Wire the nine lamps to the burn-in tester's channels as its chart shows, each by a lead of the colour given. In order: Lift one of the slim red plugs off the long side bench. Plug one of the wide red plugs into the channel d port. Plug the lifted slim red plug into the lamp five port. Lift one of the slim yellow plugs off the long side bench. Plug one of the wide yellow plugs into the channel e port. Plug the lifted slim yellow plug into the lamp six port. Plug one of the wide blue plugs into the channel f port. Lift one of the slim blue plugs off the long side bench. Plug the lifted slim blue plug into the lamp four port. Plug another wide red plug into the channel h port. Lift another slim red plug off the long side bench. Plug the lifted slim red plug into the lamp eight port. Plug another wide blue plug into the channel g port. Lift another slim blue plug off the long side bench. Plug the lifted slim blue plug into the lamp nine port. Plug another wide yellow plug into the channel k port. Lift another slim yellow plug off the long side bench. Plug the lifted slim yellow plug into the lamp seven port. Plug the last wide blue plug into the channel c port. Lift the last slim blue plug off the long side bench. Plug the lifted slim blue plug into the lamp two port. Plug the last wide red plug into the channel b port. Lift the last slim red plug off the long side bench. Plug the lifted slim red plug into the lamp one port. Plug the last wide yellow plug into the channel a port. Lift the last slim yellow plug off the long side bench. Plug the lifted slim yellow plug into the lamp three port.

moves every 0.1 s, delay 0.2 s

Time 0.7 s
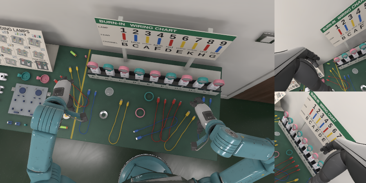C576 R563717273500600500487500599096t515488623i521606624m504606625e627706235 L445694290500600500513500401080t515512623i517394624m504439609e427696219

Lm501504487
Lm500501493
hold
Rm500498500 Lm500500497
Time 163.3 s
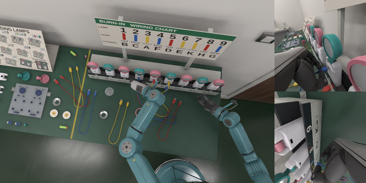C576 R595809317429485569488599509012t517528606i517566608m506544574e658799215 L507806338505585552598506481001t518465606i519443609m507455563e497772243

L502499506
hold
hold
hold
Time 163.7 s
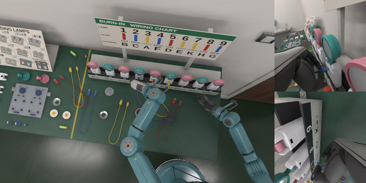C576 R595809317429485569488599509012t517528606i517566608m506544574e658799215 L506806338503587550598506483000t516464606i518443609m507455563e498771244

L504499504500494496500
L506499505499488494500
L506499505499491495500
L504499506t506482490i505520485
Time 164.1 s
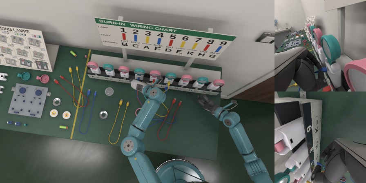C576 R595809316429485569488599509012t517528606i517566608m506544574e658799215 L507806338503587550599503489000t516464606i518443609m507455563e502771246

L503500507
L503499507
hold
hold
